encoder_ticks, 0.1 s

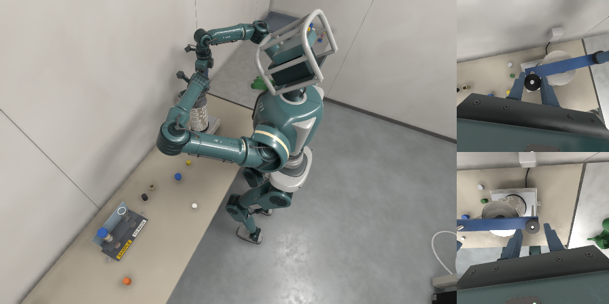R joints 109 33 -94 91 -74 96 49, 479 -137 328, 0 0 -100, 17 -99 0, 44. L joints 116 33 -101 116 -95 68 60, 463 47 326, 46 -22 -86, -44 -90 -1, 31. Torso joints 397. Base. Camera -27 731 1085, 22 -55 -81, -90 -43 4
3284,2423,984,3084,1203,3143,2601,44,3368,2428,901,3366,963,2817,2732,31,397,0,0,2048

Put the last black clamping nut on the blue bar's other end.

3284,2423,984,3084,1204,3143,2601,44,3364,2420,901,3353,962,2815,2726,0,397,0,0,2048
